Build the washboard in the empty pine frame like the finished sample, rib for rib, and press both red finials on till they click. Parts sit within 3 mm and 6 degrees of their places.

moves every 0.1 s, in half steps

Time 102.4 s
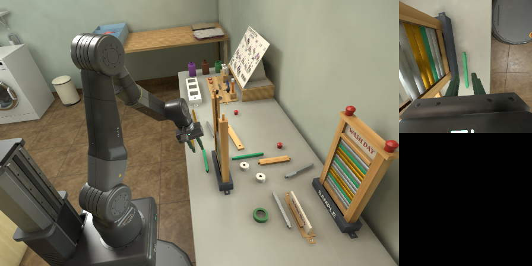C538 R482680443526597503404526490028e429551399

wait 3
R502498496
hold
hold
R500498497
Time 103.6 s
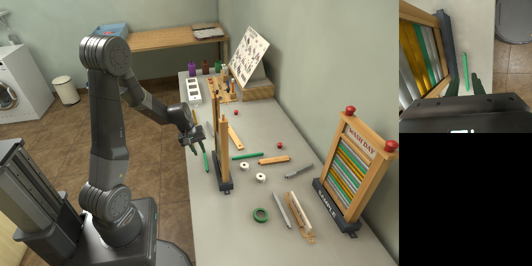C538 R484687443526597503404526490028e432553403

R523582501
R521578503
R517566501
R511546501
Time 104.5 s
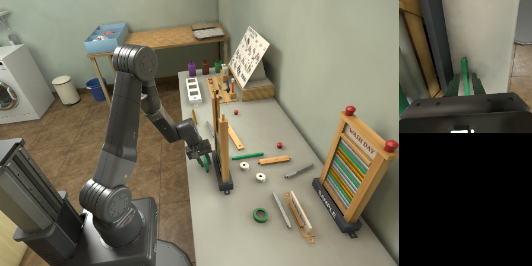C538 R489705444526596503404526489028e445565419

hold
hold
hold
hold
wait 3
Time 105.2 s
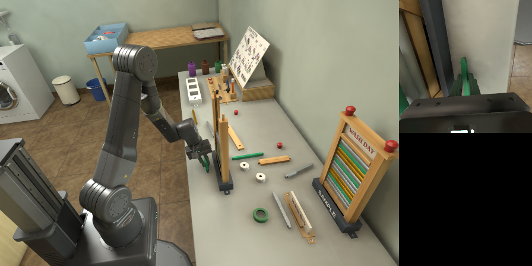C538 R489705444526596503404526489014e445565419

R497474497
R499444496
R498410491
R496388490
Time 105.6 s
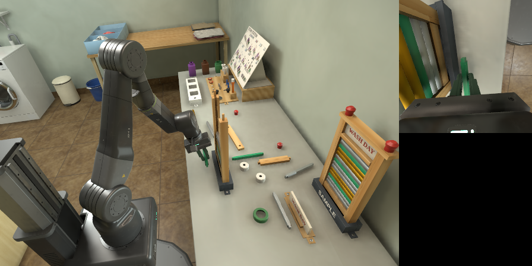C538 R489692443526596503404526489014e440559411

R494374487501500502500
R492370485
R494368484
R495366486501500502500
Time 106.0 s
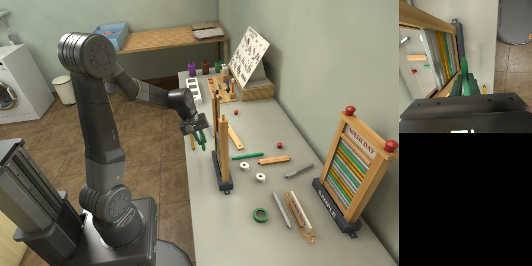C538 R488664440525597504404526489014e427548390

R495366486503500500500
R494368484503500500500
R494370484
R498368483501500502500
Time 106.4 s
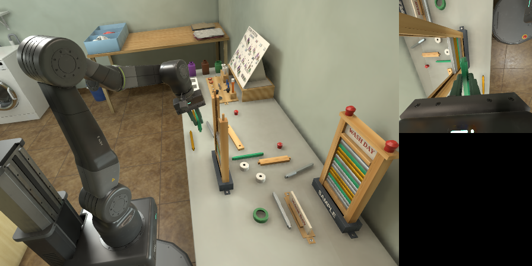C538 R486636437525597506404526489014e417544372

R504368483
R510370481
R523376477502500499500
R543386470
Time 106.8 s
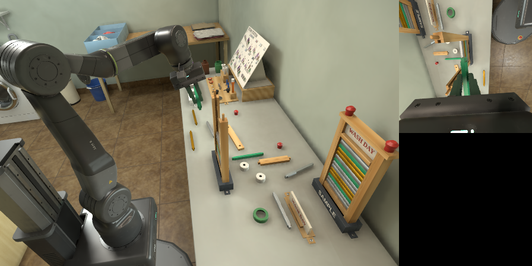C538 R490608433525597507404526489014e412543363

R573422462
R593466461
R580512470
R552538481
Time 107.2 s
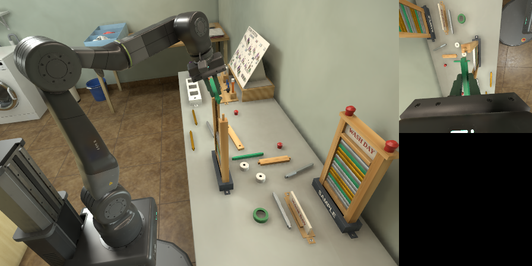C538 R506604426524597507404525490014e416543367

R522538491
R505524496
R499512498
R499504498
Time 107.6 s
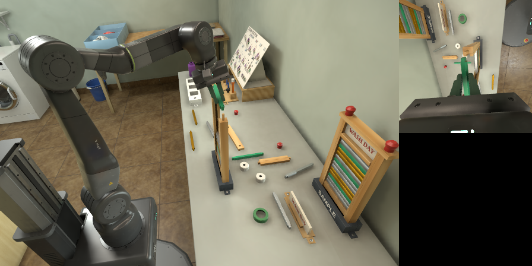C538 R508608426525597507404526490014e418543369

hold
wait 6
R500516500
R500532500500500503500
R500536500
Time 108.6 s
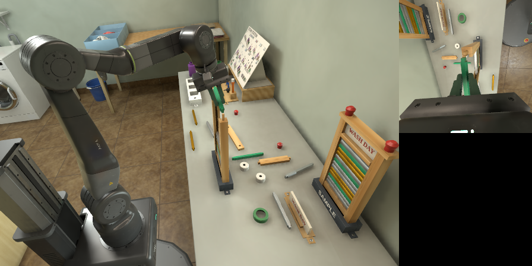C538 R508612426524597507404525490014e418543369

R500528503
R498522501
R499516498
R500512494
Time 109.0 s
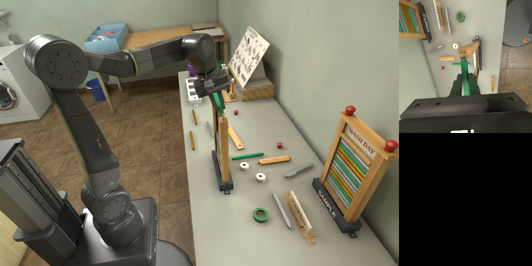C538 R508617426524597507404525490014e419544370

R499508490499500498500
R499504493496500498500
R500502497493500498500
R500504500
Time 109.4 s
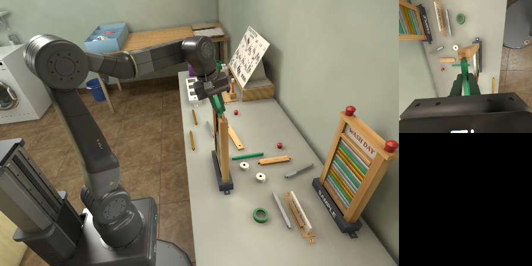C538 R508619425525597504404525489014e419544371

R500504500497500500500
R499502498
hold
hold
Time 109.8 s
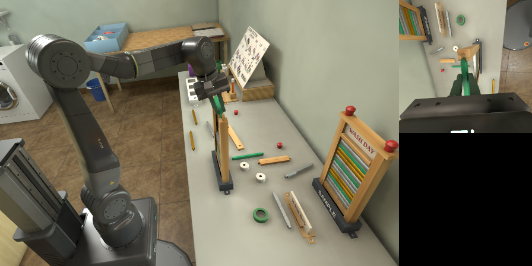C538 R508619425525597503404525488014e420544371

R499518498
R499538498
R499560498
R499574498
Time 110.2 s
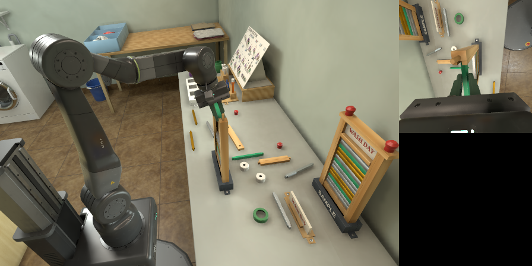C538 R508629426525597503404525488014e421544372

R500584500
R500586500
R499586498500500500500
R499584498
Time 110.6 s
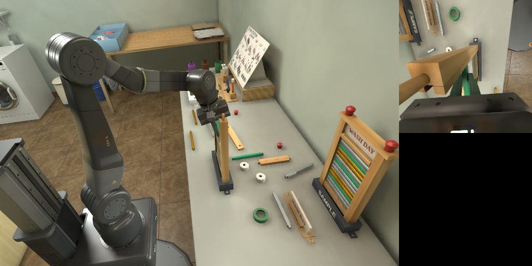C538 R508648426525597502404525488014e426545378

R499574498
R499562498
R499544498
R499530498500500500514
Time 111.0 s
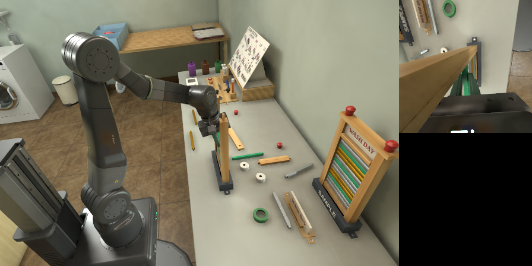C538 R508660426525597502404525488014e432547383

R499514498
hold
hold
hold
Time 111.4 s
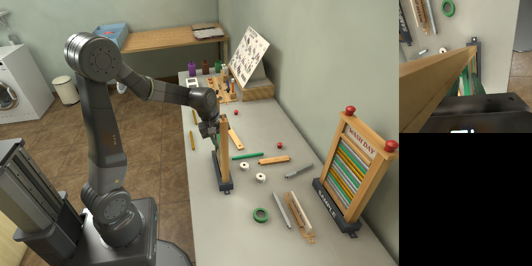C538 R508661426525597502404525488028e433547384

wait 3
R499478498
R499452498
R499426498
R499408498
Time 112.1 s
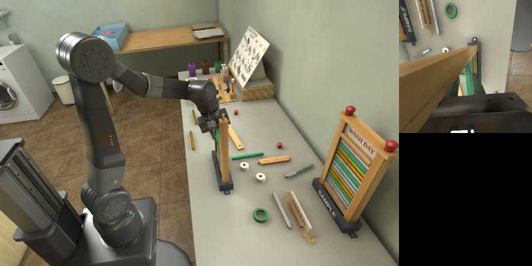C538 R508652426525597502404525488028e429546380

R499392498
R499384498
R499382498
R502384499
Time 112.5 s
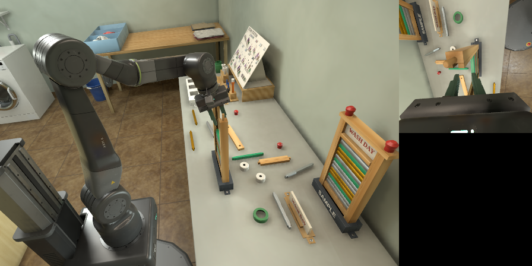C538 R507628426525597502404525488028e421544373

R502390499
R499398498
R499416498
R500438500
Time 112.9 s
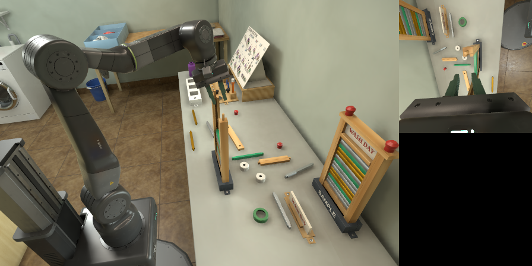C538 R507607426525597502404525488028e419543370

R502468499
R499488498
R499498498
hold
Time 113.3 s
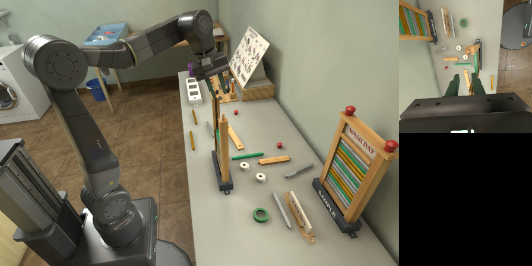C538 R508602426525597502404525488028e419543370

hold
hold
hold
R499502498
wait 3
